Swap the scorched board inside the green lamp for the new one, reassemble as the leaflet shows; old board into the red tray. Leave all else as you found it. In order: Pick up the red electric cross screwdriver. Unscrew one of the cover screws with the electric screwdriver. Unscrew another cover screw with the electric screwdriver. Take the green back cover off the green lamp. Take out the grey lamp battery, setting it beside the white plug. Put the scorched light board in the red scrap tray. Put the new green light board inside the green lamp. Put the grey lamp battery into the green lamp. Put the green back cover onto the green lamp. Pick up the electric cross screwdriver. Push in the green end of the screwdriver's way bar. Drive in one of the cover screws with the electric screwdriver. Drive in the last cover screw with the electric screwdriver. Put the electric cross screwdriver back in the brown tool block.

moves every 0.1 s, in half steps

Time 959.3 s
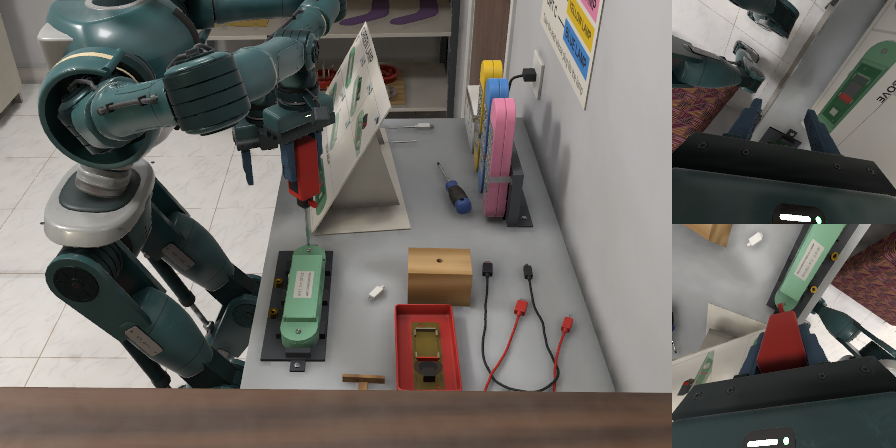C535 R477666524500600500423500436042e456594453 L458689560500600500596500529060e487626628

hold
hold
R500490500
R503482500500498500500
R512482496500484500500
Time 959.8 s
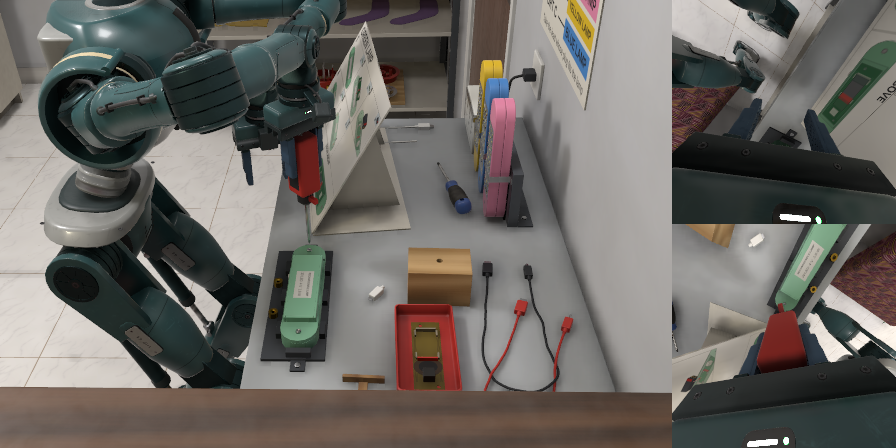C535 R478664524500600500424500435042e456593453 L458690560500600500596500529060e487626628

R524486489500468500500
R539486482500452500500
R550484476500438500500
R556480474500430500500
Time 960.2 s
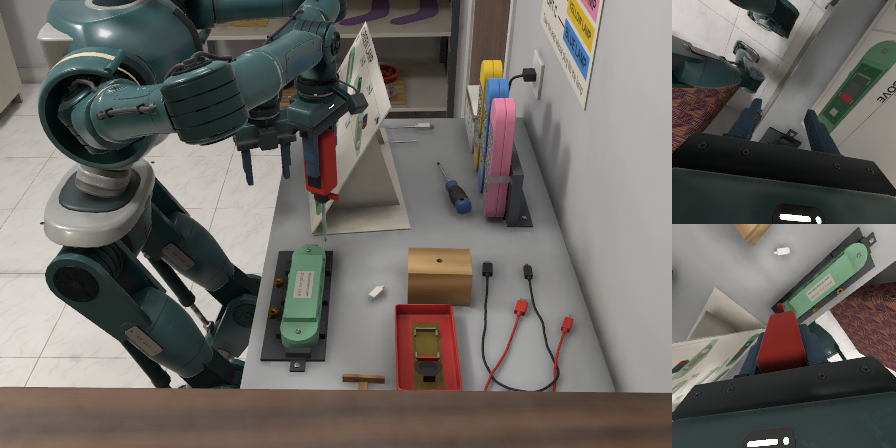C535 R487661519499600500455500411042e456596452 L458690560500600500596500529060e487626628

R559478471499428498500e500508497
R559480471499426498500e502508499
R560480473500426500500e506510501
R560484473500426500500e510512503
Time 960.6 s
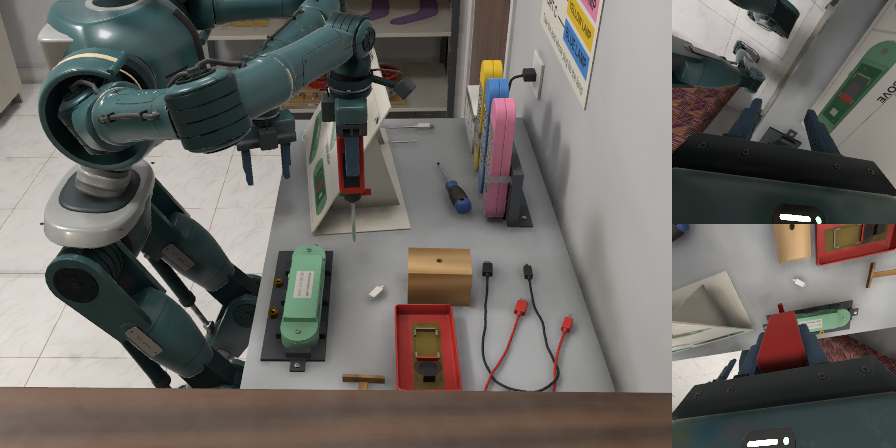C535 R500657513499600500507500400042e456599451 L458690560500600500596500529060e487626628

R559486471499424498500e511512504
R559490471499424498500e512514506
R562492472500426500500e513510510
R562496472500426500500
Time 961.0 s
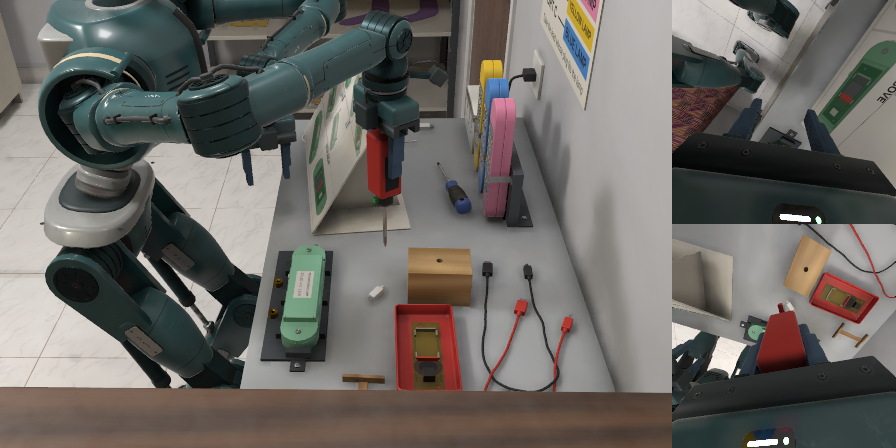C535 R513655506499600500558500419042e459601453 L458690560500600500596500529060e487626628

R562496472499424498500
R562498472500424497500
R562500472500426500500
R556500474500432500500
